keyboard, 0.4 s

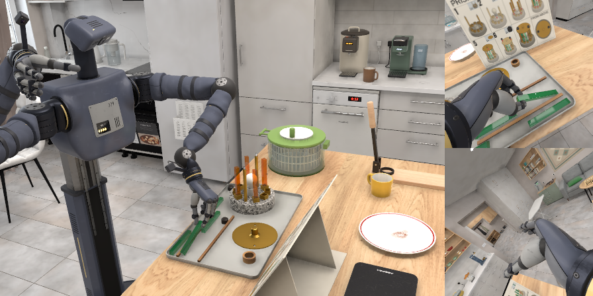R -369 219 959, 92 13 -37, -37 -5 -93, 96, tips 15 -12 123, 21 106 124, 4 106 125, -13 107 122, -28 104 102. L -117 798 1250, -19 93 -31, -85 0 53, 3, tips 15 -33 125, 16 -59 126, 6 -43 69, -10 -41 61, -22 -40 55. Camera 866, -2 40 92, 100 6 0

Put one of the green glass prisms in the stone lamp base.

L> r60 w2 i4 l2 x3
